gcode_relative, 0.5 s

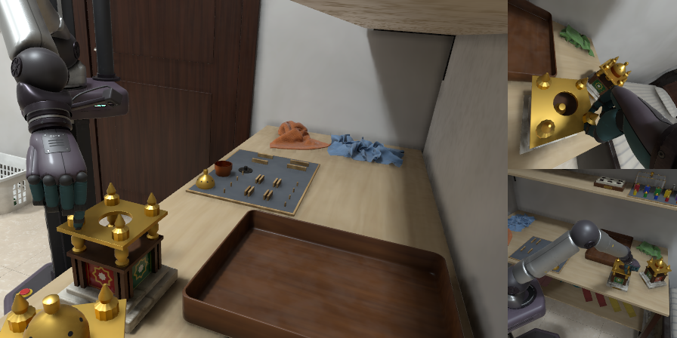R 693 -60 169, 0 0 -100, 100 0 0, 11, tips 13 29 124, 16 64 126, 6 45 69, -10 41 62, -22 41 56. Camera 1263 -113 472, -77 52 -37, 53 84 8

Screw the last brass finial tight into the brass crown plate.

G91 G1 X0.0 Y0.1 Z0.0 A0.0 B0.0 C0.0 S11.4
M100 (thumb) -13.8 0.2 0.8
M100 (index) 13.2 0.2 0.8
